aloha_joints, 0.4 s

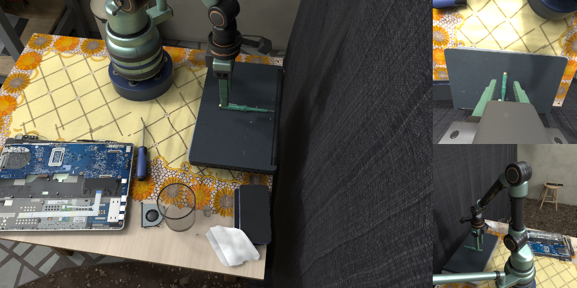R joints -21 -2 141 39 156, 259 97 107, 3 1 -100, -70 71 -1, 38. Camera 721 -254 802, -44 30 -85, 59 81 -2
[-0.359, -0.030, 2.465, 0.678, 2.724, 0.48]

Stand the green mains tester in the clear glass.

[-0.375, 0.125, 2.470, 0.518, 2.774, 0.48]
